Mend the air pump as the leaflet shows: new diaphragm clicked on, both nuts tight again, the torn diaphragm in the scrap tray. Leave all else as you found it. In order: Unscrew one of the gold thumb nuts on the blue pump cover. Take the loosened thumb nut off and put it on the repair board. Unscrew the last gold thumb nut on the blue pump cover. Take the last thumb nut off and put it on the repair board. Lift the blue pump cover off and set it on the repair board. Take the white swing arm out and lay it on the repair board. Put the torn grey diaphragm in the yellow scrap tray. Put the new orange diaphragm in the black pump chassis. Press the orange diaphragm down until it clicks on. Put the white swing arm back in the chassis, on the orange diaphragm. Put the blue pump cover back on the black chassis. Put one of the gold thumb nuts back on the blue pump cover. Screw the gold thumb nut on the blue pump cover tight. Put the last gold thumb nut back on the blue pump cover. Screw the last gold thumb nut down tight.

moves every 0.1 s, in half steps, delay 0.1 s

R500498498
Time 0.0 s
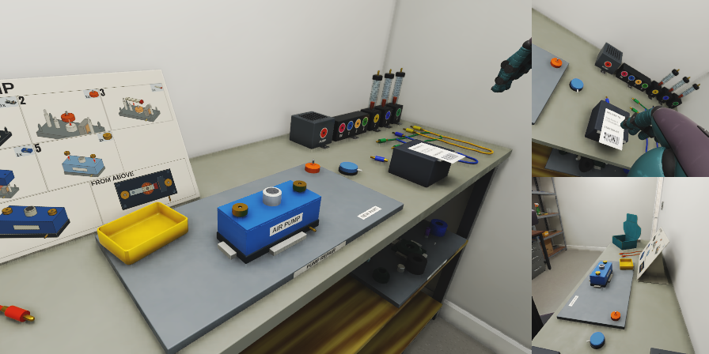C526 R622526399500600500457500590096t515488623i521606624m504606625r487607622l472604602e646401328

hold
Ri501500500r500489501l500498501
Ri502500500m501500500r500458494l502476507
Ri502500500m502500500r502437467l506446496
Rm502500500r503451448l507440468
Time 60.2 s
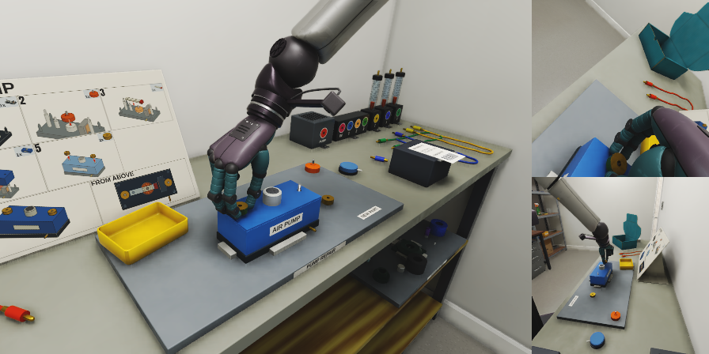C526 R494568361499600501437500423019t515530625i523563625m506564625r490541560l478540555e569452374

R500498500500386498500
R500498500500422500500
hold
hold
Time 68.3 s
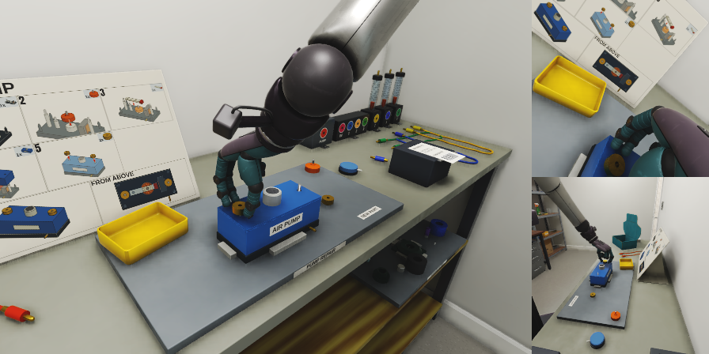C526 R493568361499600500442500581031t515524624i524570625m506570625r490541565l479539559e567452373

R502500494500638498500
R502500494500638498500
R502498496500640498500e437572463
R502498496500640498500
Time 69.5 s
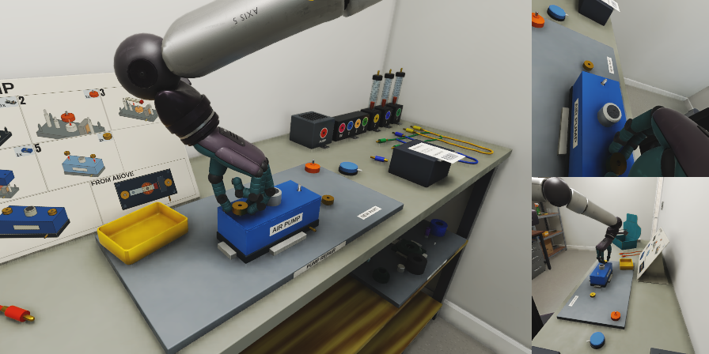C526 R494568361500600500599500517020t515529624i524563626m506564625r490541565l479539559e546479361

R500498498500378500500t500501500i499498500m500499500
R500498496500360500500t500503499i499498499m500499499r500500499l500500499
R502498496500352500500r500500497l500500497
R502498496500350500500
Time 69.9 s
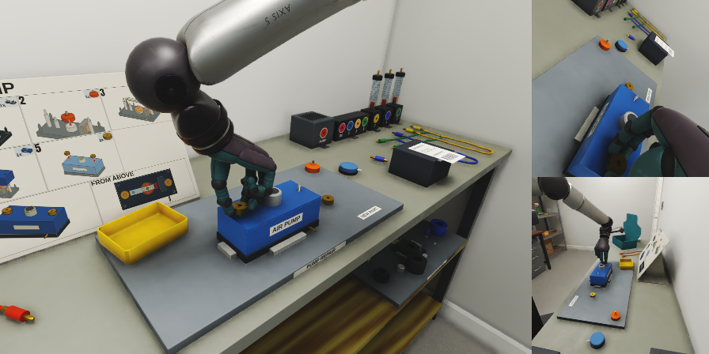C526 R493568361500600500569500572019t515529624i524562626m506564625r490541565l479539559e547473363

R504498496502350500500r500500497
R504498496502350500500l500501498e563432537
R506498494500350500500
R506498494500350500500
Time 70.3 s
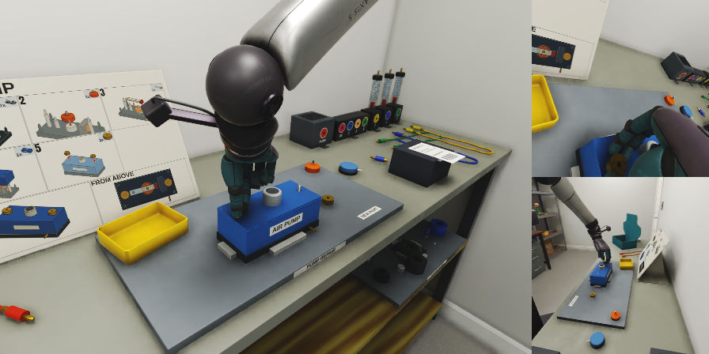C526 R493568361500600500483500599019t516529624i524562625m506564625r490541561l478540555e557458369

R508498497500350500500e587444537
R508498497500350500500t498503500e586452533
R508498499500350500500
R508498501500350502500
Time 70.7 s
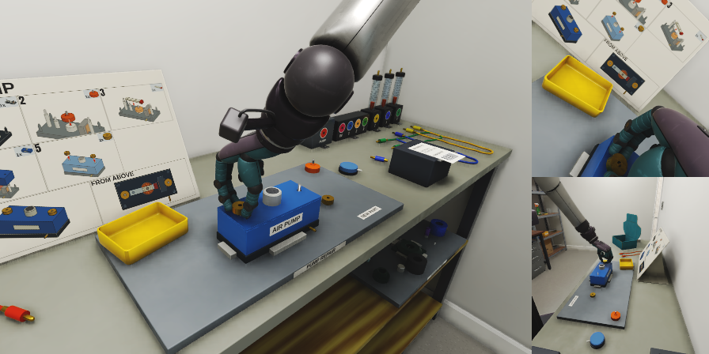C526 R493568360500600500416500554019t516529624i524561625m506564625r490541561l478540555e570450374

R508498501500350502500t498503499
R508498503500350502500
R508498505500350500500
R506498506500350500500e472528496
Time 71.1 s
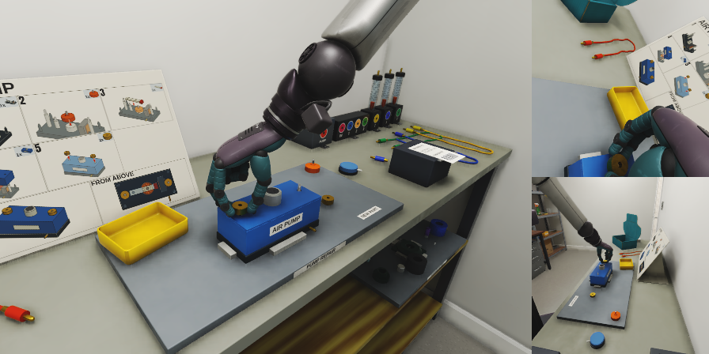C526 R494568360500600500401500484018t515529624i523561625m506564625r490541561l478540555e574446375

R504498506500350500500
R502498506500350500500
R502498506500354500500
R500498504500366500500
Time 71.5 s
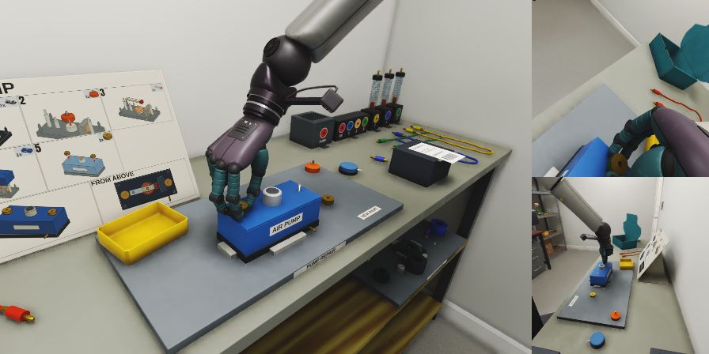C526 R494568361499600501454500411018t515529624i523561625m506564625r490541561l478540555e566454373

R500498502500384498500
R498494502500416498500
R498490500498448498500
R498490500500474500500
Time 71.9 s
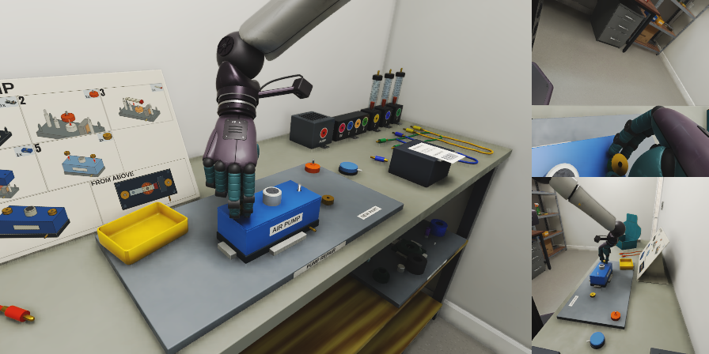C526 R495568361500600501503501400018t515529624i524561625m506564625r490541561l478540555e557460369

R500492500
R500496498500496500500
hold
hold
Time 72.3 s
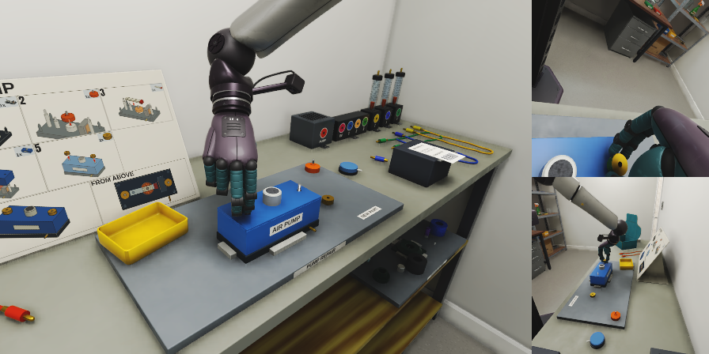C526 R494567361500600500511500401018t515529624i524561625m506564625r490541561l478540555e555461368

hold
R502488500
R500480498500502500500
R498474496500512500500
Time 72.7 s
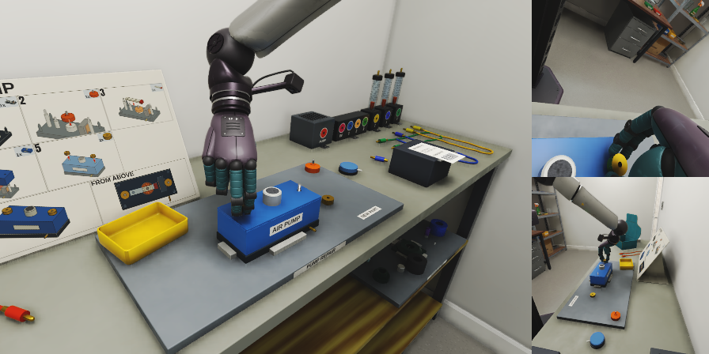C526 R494566361500600500511500401018t515529624i524561625m506564625r490541561l478540555e554461368

R495474490500522500500
R487480481500534502500t501502499i500498499m500497499
R482486473500540502500
R475496466500546500500
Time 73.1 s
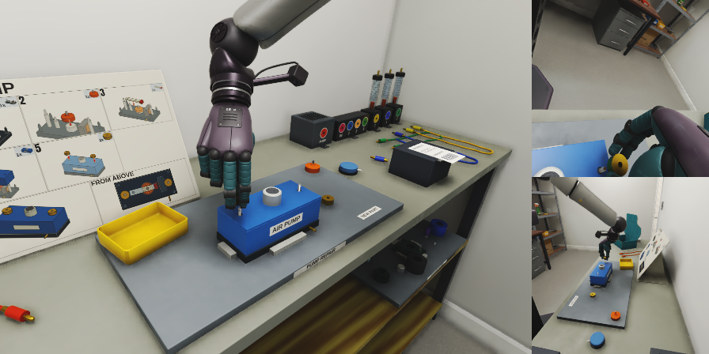C526 R492563359500600500496500400018t515529624i524560625m506564625r490541561l478540555e557457369

R469504460500548500500
R467514455500548500500
R467522455500548502500
R469530458500550502500
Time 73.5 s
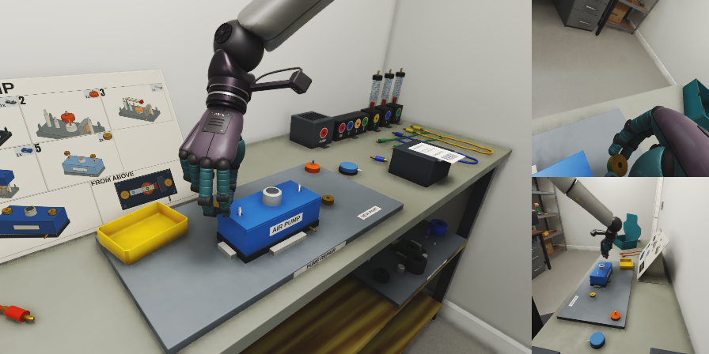C526 R487564353500600500473500404018t515529624i524560625m506564625r490541561l478540555e557455369

R471536462500550502500
R475544466500550500500
R478548470500548500500
R484552475500548502500
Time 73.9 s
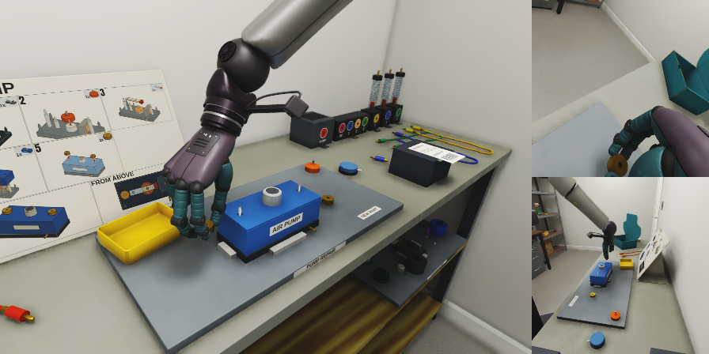C526 R482571347500600500445500416018t515529624i524560625m506564625r490541561l478540555e556457368

R489554481500548502500
R493550487500548502500
R497546492500548500500
R498538496500544500500
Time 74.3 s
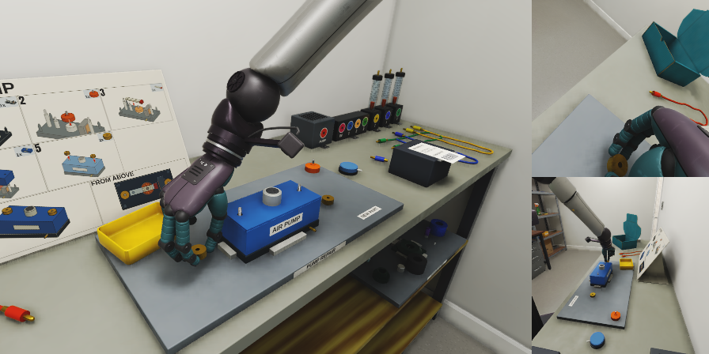C526 R480579344500600500427500431018t515529624i524560625m506564625r490541561l478540555e556461369

R502530496500538500500
R502520498502526502500
R502512498t500503500i499500500m500499500
R502508498t500501500i499500500
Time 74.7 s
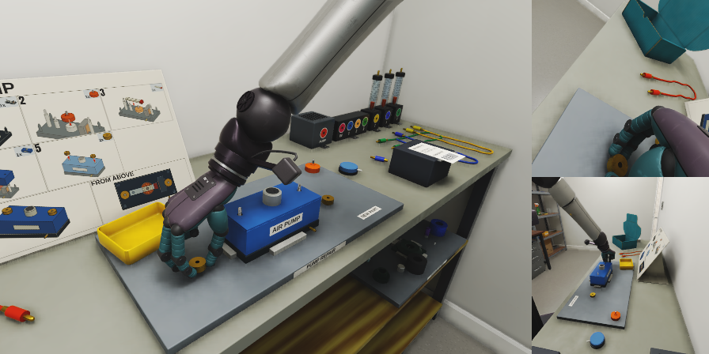C526 R480584344500600500415500448018t515529624i524560625m506564625r490541561l478540555e557464370

R502506498500502500500t500499500i500501500m500501500
Rt500497500i501503500m500503500
Rt500495500i501505500m500505500
Rt500493500i500510500m500508500r500500502l500500502
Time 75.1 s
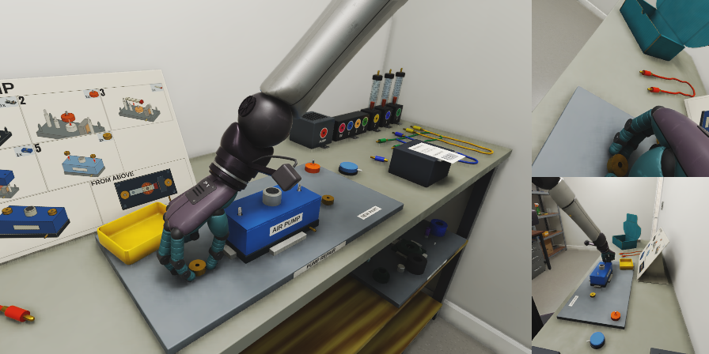C526 R480585344500600500414500448023t515527624i524562625m506566625r490541561l478540555e556465370

Rt500496500
Ri500506500
Rr500500502l500500502
R502496500t500499500
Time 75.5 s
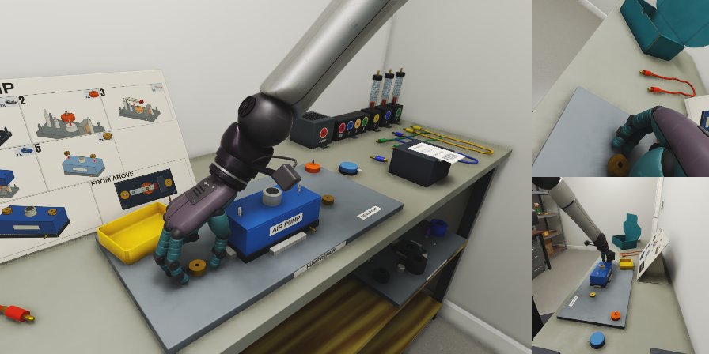C526 R480585344500600500414500448036t515522624i524572625m506573625r490541563l478540557e556465370

R502482500r500500502
R502466500t500496500i500504500m500503500r500500502l501499502
R504454500500510500500l501499501
R506446502500522500500
R512442507500534500500m500501500
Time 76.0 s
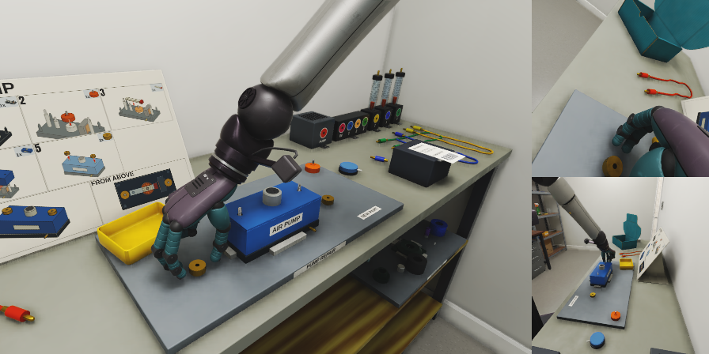C526 R480581344500600500414500449042t515519624i524575625m506575625r491541566l479539560e557461369

R517440513500540500500
R523442520500544500500
R528444526500548500500
R536450533500548500500
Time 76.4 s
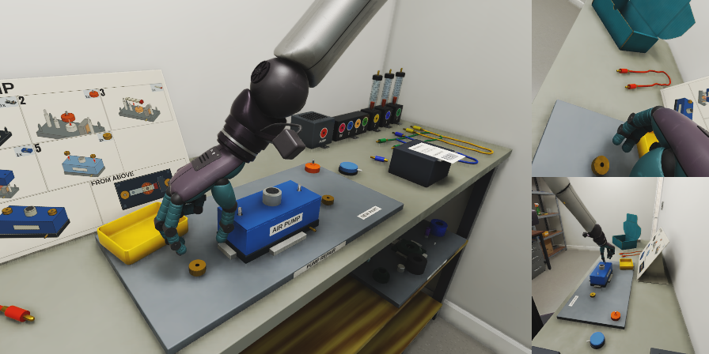C526 R482571346500600500404500471043t515518624i524576625m506576625r491541566l479539559e561449369

R539456537500548500500
R543464541500548500500e541464509
R545470544500548500500e543470511
R549476546500548500500e543476511
